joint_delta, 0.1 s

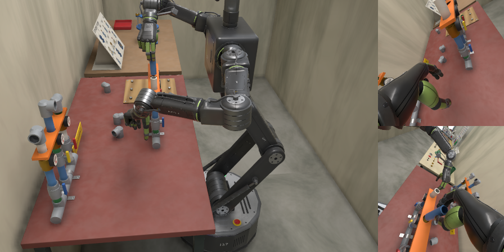R joints 103 36 -77 118 106 -64 7, 347 5 1150, -1 5 -100, 19 98 4, 18, tips 15 33 123, 23 65 125, 6 65 125, -10 43 56, -22 42 51. L joints 82 82 -88 112 112 -56 -42, 398 302 972, -1 -1 -100, -44 90 -1, 64, tips 15 -7 124, 24 -86 125, 7 -86 125, -10 -40 66, -21 -39 60. Torso joints 443. Base. Camera 331 1327 1702, -9 -82 -57, -100 10 2

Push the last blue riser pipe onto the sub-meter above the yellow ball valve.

R499504499509493503503485t502524490i498488496m500487495r500500500l500500500 L500500500500500500500501t500500500i500500500m500500500r500500500l500500500 B500500500
